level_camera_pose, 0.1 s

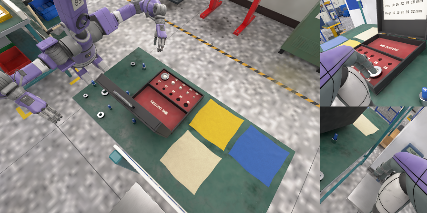R -539 676 314, 0 100 0, 86 0 -52, 96, tips 15 -12 123, 21 106 124, 4 106 125, -13 107 122. L -26 762 848, -24 93 -27, -38 17 91, 70, tips 14 -4 124, 24 -89 126, 7 -89 125, -10 -40 66. Base. Camera 919, -1 89 45, 100 1 0
R365669329500600500586500448096t500500500i500500500m500500500r500500500 L493691462476593473462517591070t500500500i500500500m500500500r500500500 B500500500

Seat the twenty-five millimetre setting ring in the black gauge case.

L486691454472592472469519593071r500500499
